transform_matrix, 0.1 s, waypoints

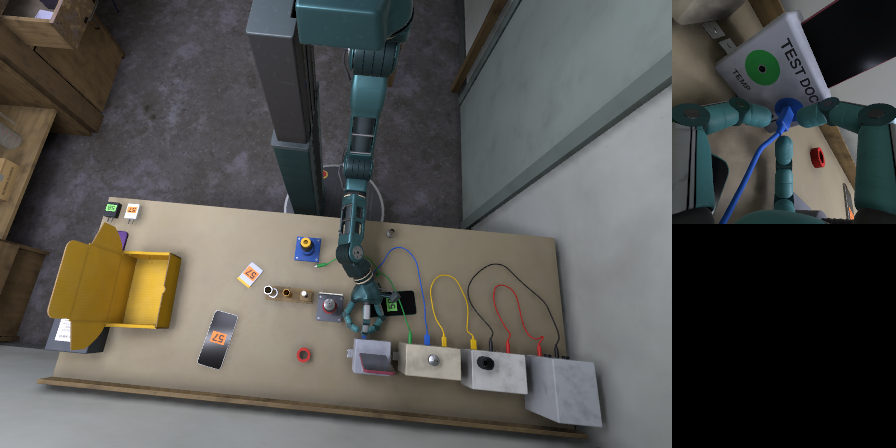R 150 -597 41, 2 -98 -21, -86 -12 49, 28, tips 0 -22 137, 19 11 136, -20 11 137. Base. Camera 55 -591 1072, -2 30 -95, 99 11 1
matrix: 0.504 -0.864 0.021 0.150 -0.172 -0.124 -0.977 -0.597 0.847 0.489 -0.211 0.041; gripper: 0.028; thumb: 0.000 -0.022 0.137; index: 0.019 0.011 0.136; middle: -0.020 0.011 0.137
base: 0.000 0.000 0.000

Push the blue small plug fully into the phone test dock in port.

matrix: 0.502 -0.864 0.017 0.149 -0.164 -0.115 -0.980 -0.599 0.849 0.489 -0.200 0.040; gripper: 0.021; thumb: 0.000 -0.017 0.137; index: 0.016 0.009 0.136; middle: -0.016 0.009 0.137
